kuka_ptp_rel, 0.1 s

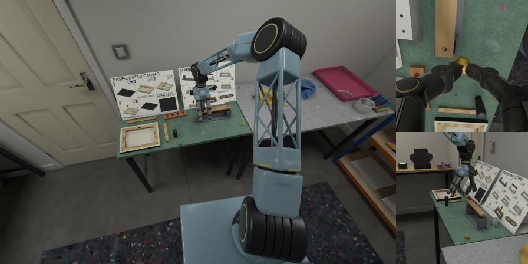R joints 18 55 35 88 -38 51 -157, 807 64 159, -1 -1 -100, -99 -14 1, 3, tips 0 -12 176, 30 95 176, 0 15 178, -30 101 174. Torso joints 607. Camera 14 193 954, 60 -8 -80, -14 -99 0

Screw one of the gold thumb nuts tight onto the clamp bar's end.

PTP_REL {A1 -0.20, A2 1.26, A3 0.39, A4 -2.04, A5 0.09, A6 0.99, A7 -1.53}
GRIP(0.0)
